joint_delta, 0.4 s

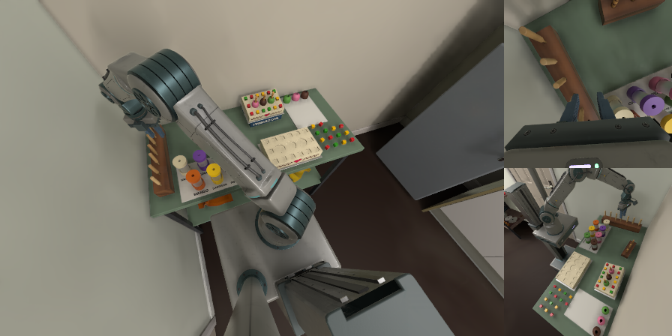R joints -37 45 -2 75 -2 60 56, 572 343 167, 4 -5 -100, -35 -94 4, 33. Torso joints 540. Base. Camera -15 127 733, 45 -17 -88, -35 -94 0

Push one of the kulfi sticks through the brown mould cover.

R517610539281509612414500 B500500500
